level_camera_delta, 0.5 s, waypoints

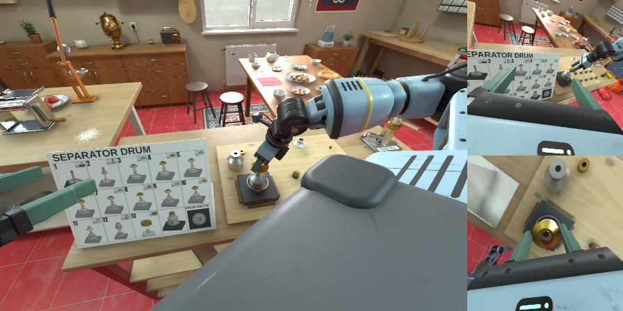R 86 427 408, -26 95 17, 56 0 83, 55. L -260 208 162, 32 38 87, 95 -12 -29, 110. Base. Head -38 44. Camera 584, 0 69 72, 100 0 0

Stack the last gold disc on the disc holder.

R500549500500500500490 L500500500 B500500500
